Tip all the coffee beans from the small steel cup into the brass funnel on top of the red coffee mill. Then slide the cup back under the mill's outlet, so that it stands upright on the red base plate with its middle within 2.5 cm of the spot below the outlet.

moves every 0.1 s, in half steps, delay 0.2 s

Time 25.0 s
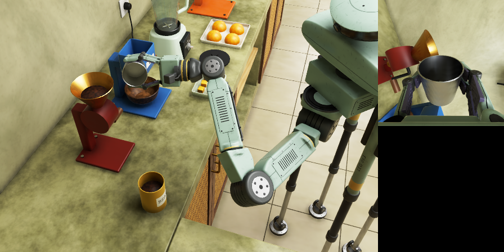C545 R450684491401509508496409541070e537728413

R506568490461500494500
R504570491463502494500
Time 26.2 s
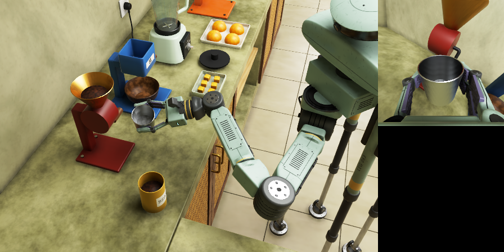C545 R451729485402521496490471595070e548723406

R464570497464500495500
R443562497476502496500
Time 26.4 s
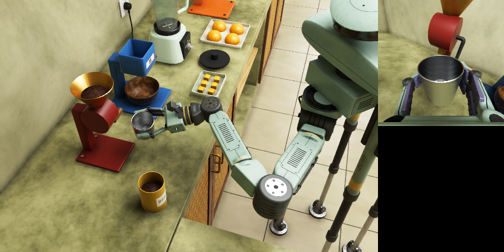C545 R449736485403522493490485598070e545722407

R426552495489502499500
R422536494498500499500
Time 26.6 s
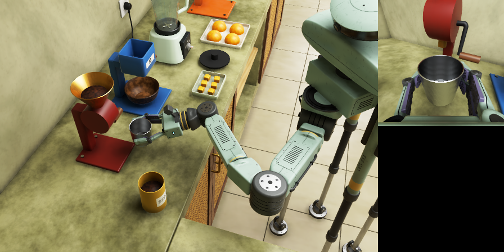C545 R445744485403522490490497599070e542722410

R426522493
R434508495
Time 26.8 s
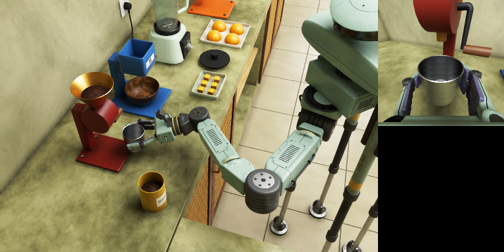C545 R437749484403522490490500599070e539725412

R445504494
R453502496
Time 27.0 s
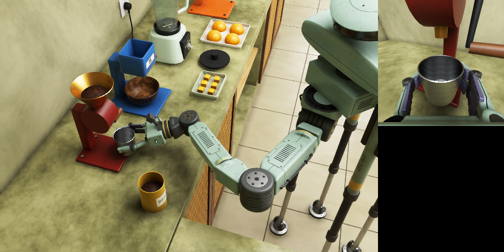C545 R429751483403522490490501599070e536726415

R462502496
R468500496
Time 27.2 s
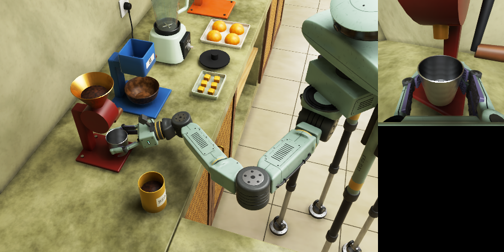C545 R423751483403522490490501599070e534726416

R472502497
R481506499
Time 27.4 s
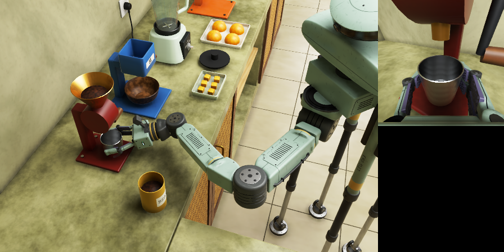C545 R420751483403522490490500599070e533726417

R489508499
hold
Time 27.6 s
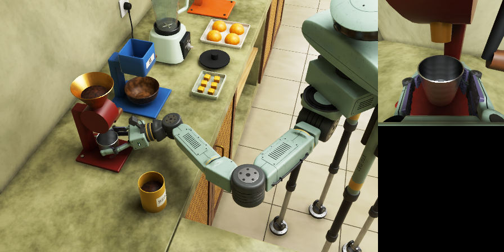C545 R417752482403523490490500599070e532727418

hold
hold
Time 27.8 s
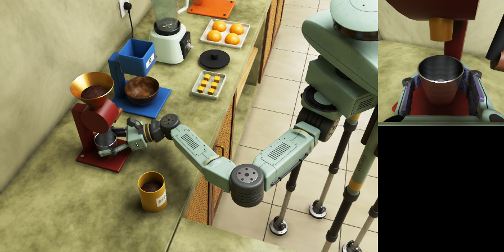C545 R416753482403523490490500599070e532727418

R500502500500500500522
hold
